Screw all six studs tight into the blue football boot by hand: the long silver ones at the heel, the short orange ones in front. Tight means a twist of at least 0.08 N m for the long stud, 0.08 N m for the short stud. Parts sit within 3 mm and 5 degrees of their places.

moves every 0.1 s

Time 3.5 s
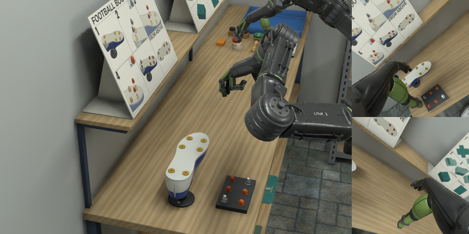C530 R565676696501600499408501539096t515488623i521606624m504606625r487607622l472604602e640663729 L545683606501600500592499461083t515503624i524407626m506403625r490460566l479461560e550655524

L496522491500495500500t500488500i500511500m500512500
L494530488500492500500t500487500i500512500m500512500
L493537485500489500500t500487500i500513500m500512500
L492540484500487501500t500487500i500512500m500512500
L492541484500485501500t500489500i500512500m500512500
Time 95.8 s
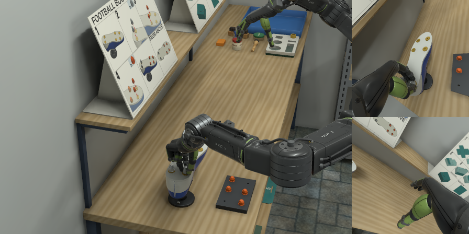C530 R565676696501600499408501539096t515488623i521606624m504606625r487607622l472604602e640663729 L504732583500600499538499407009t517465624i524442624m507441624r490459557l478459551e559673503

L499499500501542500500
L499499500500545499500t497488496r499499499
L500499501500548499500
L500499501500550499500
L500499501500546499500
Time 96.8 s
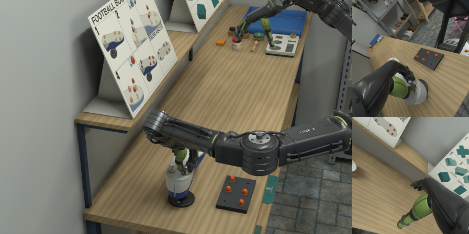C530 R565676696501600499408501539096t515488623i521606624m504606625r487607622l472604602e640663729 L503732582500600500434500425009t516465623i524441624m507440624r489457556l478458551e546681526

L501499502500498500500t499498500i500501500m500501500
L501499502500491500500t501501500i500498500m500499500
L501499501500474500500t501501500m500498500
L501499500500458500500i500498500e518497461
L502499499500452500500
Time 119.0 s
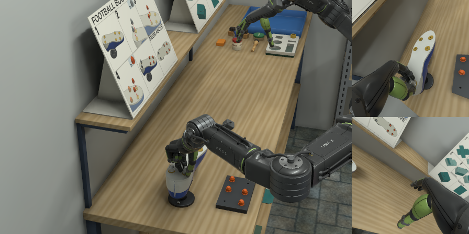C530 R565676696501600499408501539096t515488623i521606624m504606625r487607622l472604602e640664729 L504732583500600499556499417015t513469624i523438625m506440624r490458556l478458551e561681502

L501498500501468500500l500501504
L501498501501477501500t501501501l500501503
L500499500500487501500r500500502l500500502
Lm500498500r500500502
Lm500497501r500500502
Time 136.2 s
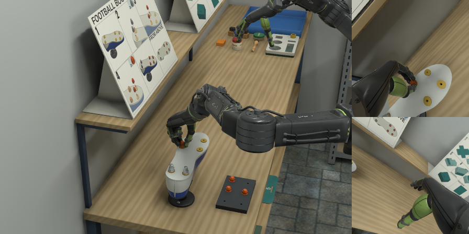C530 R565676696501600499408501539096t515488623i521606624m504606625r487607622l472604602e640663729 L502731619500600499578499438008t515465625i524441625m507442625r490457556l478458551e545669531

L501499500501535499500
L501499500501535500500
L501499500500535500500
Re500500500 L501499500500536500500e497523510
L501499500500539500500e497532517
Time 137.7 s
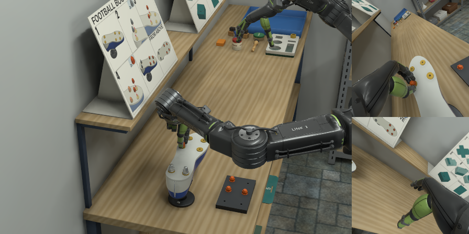C530 R565676696501600499408501539096t515488623i521606624m504606625r487607622l472604602e641663729 L502731619500600500481500402011t514467625i524441625m506442626r490457556l478458551e543685539

L501501499500460500500t501504500i500494500m500495500
L501499499500459500500t501503500i500496500
L501498499500461501500i500499500m500498500
L501499500500462501500m500498500r500501502l500501501
L501499501501461501500r500501504l500501503
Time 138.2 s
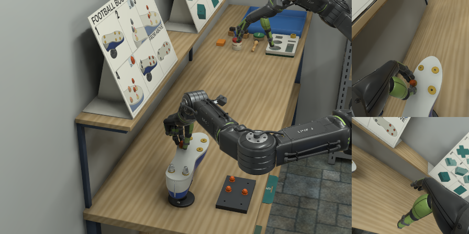C530 R565676696501600499408501539096t515488623i521606624m504606625r487607622l472604602e641663729 L502732619501600499552499415019t514471625i523437625m506437626r490457556l478458551e545682529

L501498501501460501500t500499500m501499500l500502503
L501498500500457500500r500502506l501502506
L501499500500452500500r500501504l501501504
L501499500500448500500t501500500r500500504
L501499500500447500500r500500502l500500502e493501543
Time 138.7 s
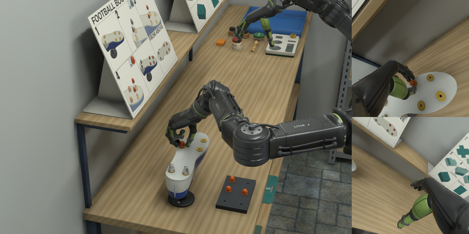C530 R565676696501600499408501539096t515488623i521606624m504606625r487607622l472604602e641663729 L502732619501600501599500483019t514470625i523437625m507436626r490459563l478460557e543682538

L501500500499446500500r500500502
L501500499499446500500r500500502e498503551
L502500499499459500500r500500502l501500501
L502498499499480500500
hold
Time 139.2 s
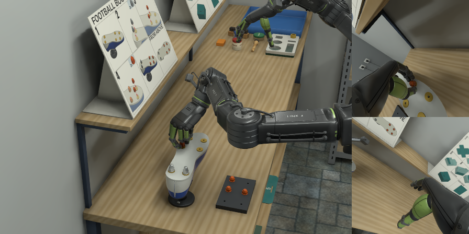C530 R565676696501600499408501539096t515488623i521606624m504606625r487607622l472604602e641663729 L502732619500600500582500557019t515470625i523437625m507436626r490459566l479461559e542683558

hold
hold
Lt500494500i500505500m500506500
L500499500500501500500
L500499500500503500500t500497499i500501500m500502499
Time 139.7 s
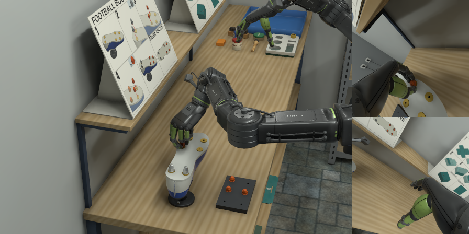C530 R565676696501600499408501539096t515488623i521606624m504606625r487607622l472604602e641663729 L502732619500600500582500557012t515467625i524440626m507440626r490459566l479461559e542683559

L501499499500506500500t500494498i500501499m500501498r500500499
L501499498500516500500t500497499i500502500m500502499r500501500
L500499498500528500500t500495499i500503500
L500499498500538499500t500491498i499505499m499505499r500500498l500500499e500494466
L501499498501544499500t501485495i499506497m499506497r500500497l500500497
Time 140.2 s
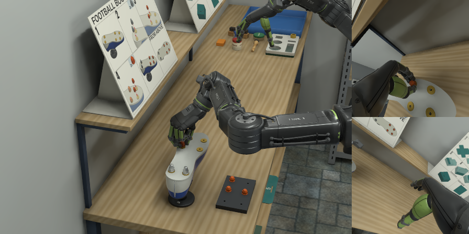C530 R565676696500600499408501539096t515488623i521606624m504606625r487607622l472604602e641663729 L502732619500600499598500521010t515467625i524442626m506441625r490460566l479461559e542681548

L501499498501547500500i499505498
L500499498500548500500t500487496m500505498r500500497
L500499498500547500500t499487496m500506498r500500497l501499498e507497469
L500499498501546500500t499486495i499506498l501499498
L500499499501543499500r500500497l501499498e504498486
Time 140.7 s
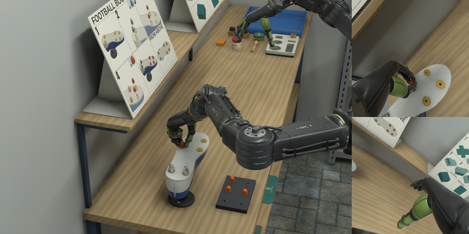C530 R565676696500600499408501539096t515488623i521606624m504606625r487607622l472604602e641663729 L502732619500600499578499437008t516465624i524442625m506441625r490460561l479460555e545681530

L500499499501539499500t498488496l500500498
L500499499501538500500
L500499499501538500500t498489496i499505498m500505498r500499497l500500498
L500499499500538499500
L500499499500541499500l500499498
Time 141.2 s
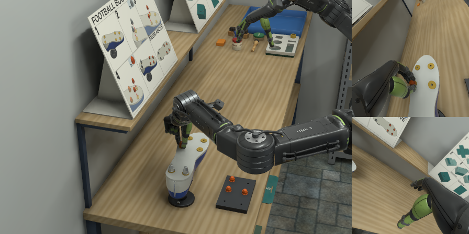C530 R565676696501600499408501539096t515488623i521606624m504606625r487607622l472604602e641663729 L502731619500600499516499401009t516465624i524442625m506441625r491459557l479460552e545683532

L500499500500543499500t498488496r499499499
L501499500501530500500t498487496i499506498m500506498
L501499500501512500500t498486496r499498499
hold
hold
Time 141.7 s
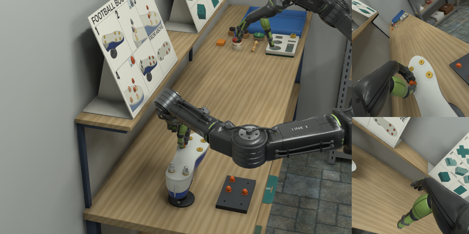C530 R565676696501600499408501539096t515488623i521606624m504606625r487607622l472604602e641663729 L502731619500600500474500404008t515465625i524442625m506441625r490458556l478459551e543686541

L501499500500498499500t499489496i499504498m500505498
L501499500500493500500t499495498i500502499m500502499e499496496
L500499500499478500500t500501500i500499500m500499500
L500499499499464500500t500503500i500497500m500497500
L501499499500459501500t501504500i500495500m500496500
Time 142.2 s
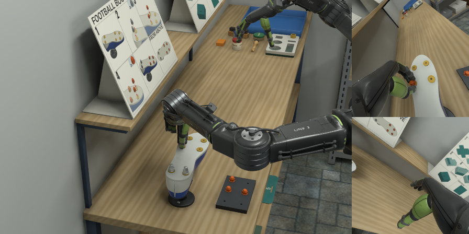C530 R565676696501600499408501539096t515488623i521606624m504606625r487607622l472604602e641663729 L502732619501600499505499400012t515467625i524441625m506439625r490457556l478459551e544684534

L501499499501461501500
L501499500501462500500i500498500m500499500
L502499500501462500500r500501501
L502499500500462500500r500501502l501502503
L501499500500459500500t499500500r500502506l500502505
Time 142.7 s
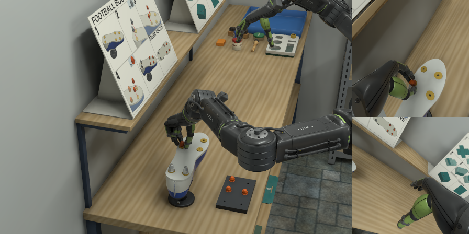C530 R565676696501600499408501539096t515488623i521606624m504606625r487607622l472604602e641663729 L502732619500600500570500428018t516470624i524437625m506437625r490458557l479459551e545679529

L501499501500454500500i500499501m500499500r500501504l500501504
L501499500500451500500l500501502
L501499500500451500500r500500502l500500502
L500499500499451500500e494500542
L501499500499451500500r500500502l501500502
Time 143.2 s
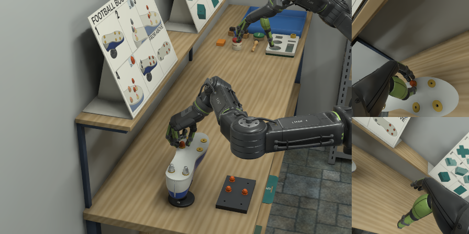C530 R565676696501600499408501539096t515488623i521606624m504606625r487607622l472604602e641663729 L502732619501600501600499509019t515470624i524436626m506436625r490459562l478461557e542680545

L501499499499463500500r500500502l501500502
L502501499499483500500r500500502
Lr500500502l500500502
Lr500500502
Lt500498500i500502500m500501500
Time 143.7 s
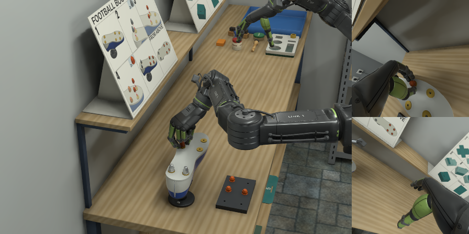C530 R565676696501600499408501539096t515488623i521606624m504606625r487607622l472604602e641663729 L502732619500600500591500541019t515470624i524436626m506436625r490459565l478461559e541681554

L501499499t500495500i500506500m500505500
L501499499500501499500t500495500
L501499499500502500500t500496500m500505500
L500499499500503500500t500497499i499501499m500500499
L501499499500512500500t501492497i499503498m500501498r500500498l501500498e500497489
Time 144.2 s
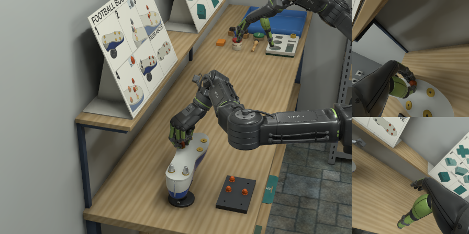C530 R565676696501600499408501539096t515488623i521606624m504606625r487607622l472604602e641663729 L502732619500600500592500539011t515467625i524441626m506440625r490459566l478461560e541681553

L501499499500524500500t501489496i499504498m500502498r500500497
L500499498500536500500m499504498l501500497
L500499498501545500500t501488496i499505498m499505498r500500497e504497462
L500499498501550500500r500500497l501500497
L500498498500550499500t500487496i499505499
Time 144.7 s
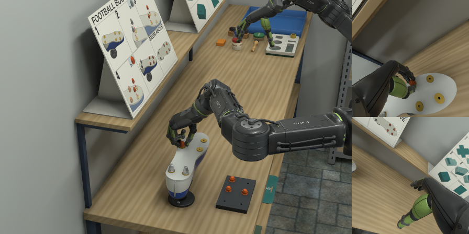C530 R565676696501600499408501539096t515488623i521606624m504606625r487607622l472604602e640664729 L502732619500600500595499470009t516465624i524442624m506441624r490459562l479461556e543679536

L500498498500547500500t500488496r500500497l500500498e506495476
L500498499501543500500l500500498
L500499499501540500500t499488496i499506498m500505499r500499497l500500498
L500499499501538500500
L500499499501538500500r500499498l500499498
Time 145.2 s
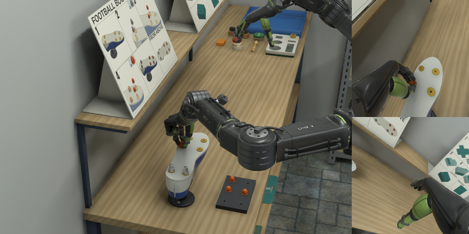C530 R565676696501600499408501539096t515488623i521606624m504606625r487607622l472604602e641663729 L502732619500600499545499411008t516465624i524442625m506441624r490459558l479461553e545680529

L499499499500538499500
L499499499500542499500e495520527
L500499499501544500500r500499499l500499499
L501499500501531499500
L501499500500513499500
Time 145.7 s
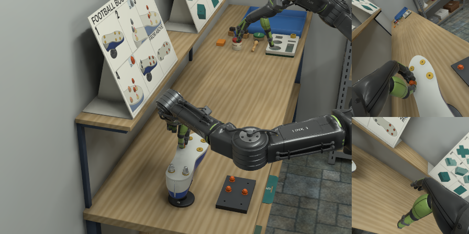C530 R565676696501600499408501539096t515488623i521606624m504606625r487607622l472604602e641663729 L502732619500600500476500403008t516465624i524442625m506441625r490458556l478459551e543687541

L501499500500503500500
hold
Lt498489496i499504498m500504498r499499499l500499500
L501499500500498500500t499496499i500502500m500502500r500499500
L501499500500495500500t500501500i500499500m500499500r500501500l500501500
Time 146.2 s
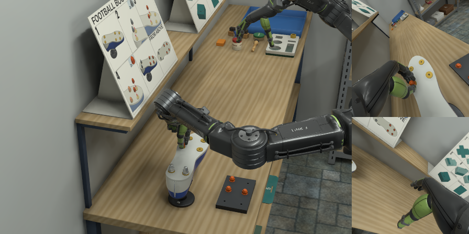C530 R565676696501600499408501539096t515488623i521606624m504606625r487607622l472604602e641663729 L502732619500600500475500403009t515465624i524443625m506441624r490457556l478458551e543687541

L500499499499481500500t500503500i500497500m500497500r500501500l500501500
L500499499499465500500i500496500m500497500
L501499499500458501500
L502499499501458501500
L502498500501460500500
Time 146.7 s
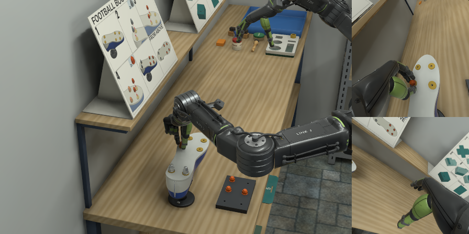C530 R565676696501600499408501539096t515488623i521606624m504606625r487607622l472604602e641663729 L502732619500600500533500406015t515468624i524438625m506438625r490458556l478459551e545685530

L501498500500460500500
L501499500500459500500t500501500i500499500r500500502l501500501
L501499501500456500500r500501504l501501503
L501499501500453500500m500499500
L500499500500452501500t500501500r500501506l501501506
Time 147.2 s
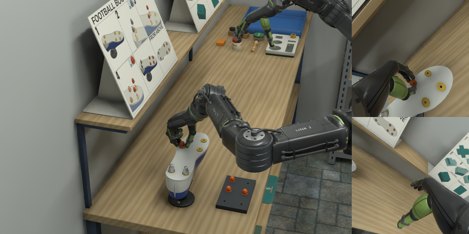C530 R565676696501600499408501539096t515488623i521606624m504606625r487607622l472604602e641663729 L502732619501600500591499459016t515469624i524437625m506438625r490459559l478460553e544683534

L501499500500452501500
L501499500500451500500i499499500r500500504e494500543
L501499499499453500500r500500502l500500502
L501499499499470500500r500500502l500500502
L502499499499489499500r500500502
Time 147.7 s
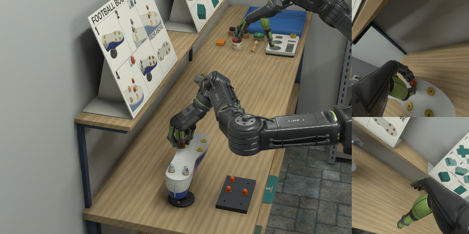C530 R565676696501600499408501539096t515488623i521606624m504606625r487607622l472604602e641663729 L502732619500600500593500536018t515470624i523436625m506437625r490460565l479461559e542684552

L501499498
hold
L501500499500500500500t500497500i500504500m501504500
hold
L501499500500501500500t500497500i500504500m500504500
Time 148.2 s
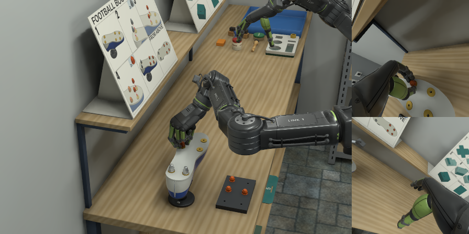C530 R565676696501600499408501539096t515488623i521606624m504606625r487607622l472604602e641663729 L502732619500600500592500538014t515468624i523439625m506440625r490460566l479461560e542684553

L501499499500503500500t500499500i500503500m500503500
L500499499500505500500t500497499i500502499m500501499
L500499499500515500500t501491497i500504498m500504498r500500497l500500497
L501499499500527500500t501487496i499505498m499505497l501500497
L501499498501538500500r500500497
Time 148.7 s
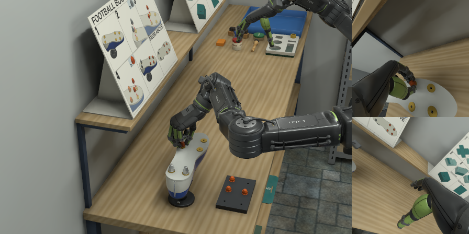C530 R565676696501600499408501539096t515488623i521606624m504606625r487607622l472604602e641663729 L502732619500600499599500515009t516466623i524442624m506441624r490460564l479461557e542684547

L500499498501547500500m500505498r500500497l501499498e505496461
L500499498500551500500r500500497l501500498
L501499498500551499500l500500498
L500499498501547499500r500500497l500500498e506497478
L500499499501542500500
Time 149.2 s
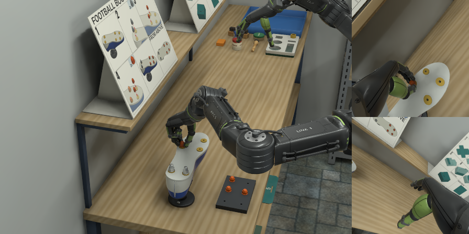C530 R565676696501600499408501539096t515488623i521606624m504606625r487607622l472604602e641663729 L502732619501600499573499431009t516465624i523442625m506441624r490460560l479460554e545682530

L501499499501539500500t499489496r500499497l500499498
L500499499501539499500
L500499499501540499500
L500499499500542500500t498489497r499499498l500499498
L500499499500544500500
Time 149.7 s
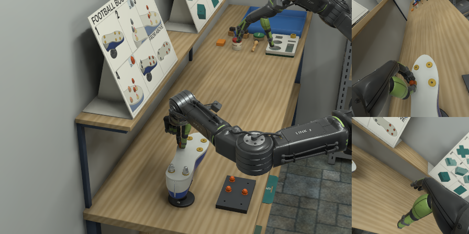C530 R565676696501600499408501539096t515488623i521606624m504606625r487607622l472604602e641663729 L502732619500600500506500400009t517465623i523441625m506441624r490459557l479459552e544686534

L501499500501536499500
L501499500501518499500i499505498m499506498r500498499
hold
hold
hold
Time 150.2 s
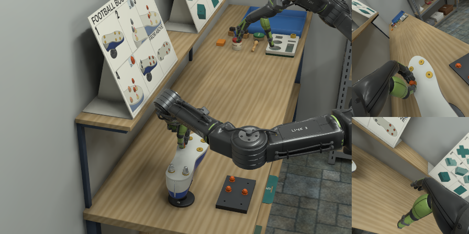C530 R565676696501600499408501539096t515488623i521606624m504606625r487607622l472604602e641663729 L502732619500600501473501404009t516465624i523442625m506442625r490457556l478459551e543687542

L501499499499497500500t499494498i500502499m500503499
L501499499499493500500t501500500i500500501m501500500
L501500499500478500500t500502500i500498500m500498500
L501500499500463500500t500503500i500497500m500497500
L501499499500458500500
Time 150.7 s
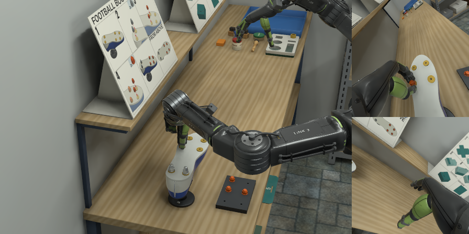C530 R565676696501600499408501539096t515488623i521606624m504606625r487607622l472604602e641663729 L502732619501600500505499400013t516467624i523440625m506439625r490457556l478459551e544687534

L501498499500459501500
L501499500500460501500
L501499501501459500500
L501499500501458500500
L501498500500456500500i500501500r500501501l500501501
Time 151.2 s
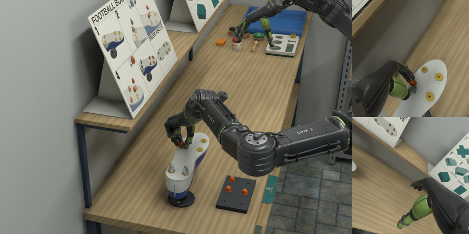C530 R565676696501600499408501539096t515488623i521606624m504606625r487607622l472604602e641663729 L502732619501600500574500432015t516469624i523438625m506438625r490457556l478459551e545683529

L501498500500452500500m500499500r500501502l500501502
L501499500500450501500i500499500r500500503l500501503
L501500500500450500500i500499500r500500503l501501503e493501539
L500499500499450500500
L500499500499452500500t499501500r500500502l500500503
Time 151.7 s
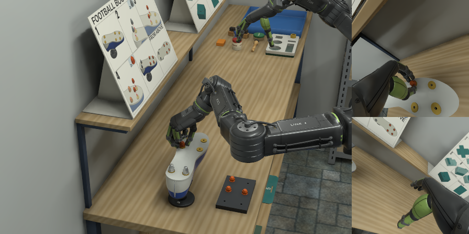C530 R565676696501600499408501539096t515488623i521606624m504606625r487607622l472604602e641663729 L501732619500600501599500517017t516469624i524438625m506437625r490458559l478460554e542684547

L502499500499469500500r500500502
Ll500500502
L502499498499498499500r500500502l500500502
Li500499500m500499500r500500502
Lt500496500i500503500m500504500r500502505l501501503
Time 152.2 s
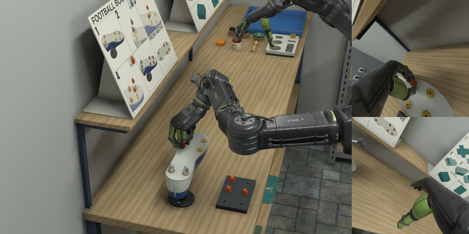C530 R565676696501600499408501539096t515488623i521606624m504606625r487607622l472604602e641663729 L502732619500600500590500543017t515470624i524437625m506437625r490458562l478460557e542685555

hold
L500499499500501500500
L500499499500503500500t500501500i500499500m501500500
L500499499501505500500t501495499i500501500m500501499r500500499l500500499
L500499499501515500500t501490497i499503499m500504498r500500497l500500497e500497485
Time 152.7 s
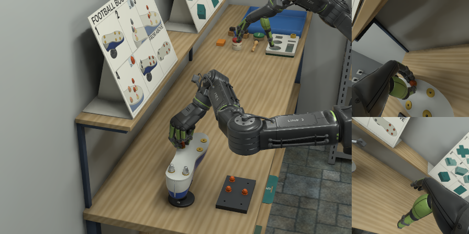C530 R565676696501600499408501539096t515488623i521606624m504606625r487607622l472604602e641663729 L502732619500600500592500540013t515468624i524439625m506440625r490460566l479461560e542685553

L501500498500527500500t501486495i499505498m500506497l501500497
L500499498500539500500t501489496m500504498r500500497
L500499498500548500500t500488496m500505498r500500497l501499497e505496458
L500499498500551500500
L500499498501551500500r500500497
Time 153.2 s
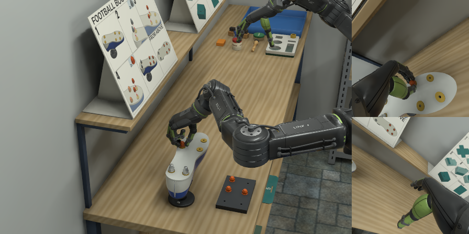C530 R565676696501600499408501539096t515488623i521606624m504606625r487607622l472604602e641663729 L502732619501600499594499467009t516466624i523441624m506441624r490460561l479460555e544683536

L500499499501547500500r500500497l500500498e506496476
L500499499501542500500
L500499499501540500500t499489496r500499497l500500498
L500499499501539500500
L500499499500539500500
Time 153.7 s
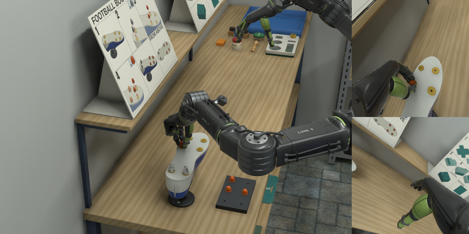C530 R565676696501600499408501539096t515488623i521606624m504606625r487607622l472604602e640663729 L502732619500600500541500409009t517465623i523441624m506441624r490459558l479460552e545683529

L500499499500541499500t498490497r499499499l500499499
L500499499500544499500
L501499500501541500500
L502499500501525500500t498489497i499505499r500499499l500499499
hold
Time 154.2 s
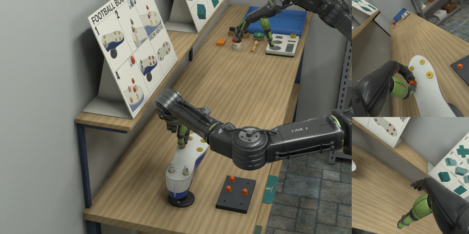C530 R565676696501600499408501539096t515488623i521606624m504606625r487607622l472604602e640663729 L501732619500600500475500403009t516465624i523441624m506441624r490458557l478459551e543687541

Lt497491497i500503499m500504498r500499499
Lt497493498i500502500m500503499
hold
Lt499493498
hold
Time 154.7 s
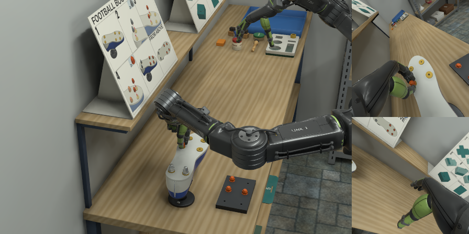C530 R565676696501600499408501539096t515488623i521606624m504606625r487607622l472604602e641663729 L502732619500600500474500403010t514466624i523441625m506441625r490457556l478458551e543687541

L501500500
hold
hold
L501500500500498500500t500494498m500503499
L501500500500493500500t500498500i500501500m500501500
L501500500500478500500t500501500i500498500m500499500
